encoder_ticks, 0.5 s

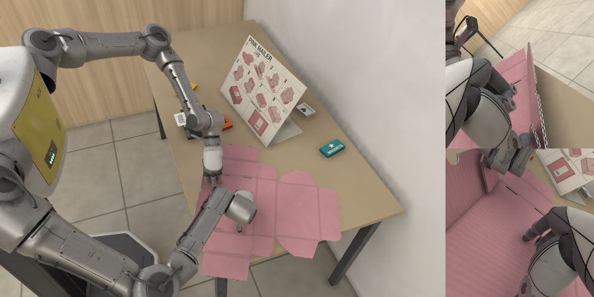R joints 44 30 -62 84 66 -46 -23, 627 -37 814, 2 1 -100, 28 96 1, 73, tips 9 -10 133, 16 111 134, 7 47 80, -11 43 72. L joints 58 48 -86 101 103 -28 -50, 536 70 854, 0 -17 -99, 4 98 -17, 11, tips 15 -19 122, 22 -45 69, 7 -47 80, -11 -43 72. Torso joints 839. Base. Camera 483 -653 1884, 9 65 -75, 99 -13 0
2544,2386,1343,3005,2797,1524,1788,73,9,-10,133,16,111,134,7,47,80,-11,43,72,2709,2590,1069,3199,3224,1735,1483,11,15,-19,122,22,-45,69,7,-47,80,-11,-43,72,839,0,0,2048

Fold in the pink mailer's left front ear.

2541,2376,1335,2978,2815,1528,1762,58,11,6,137,21,97,138,7,47,80,-11,43,72,2703,2584,1128,3108,3286,1692,1445,10,14,-19,122,22,-45,69,7,-47,80,-11,-43,72,838,0,0,2048
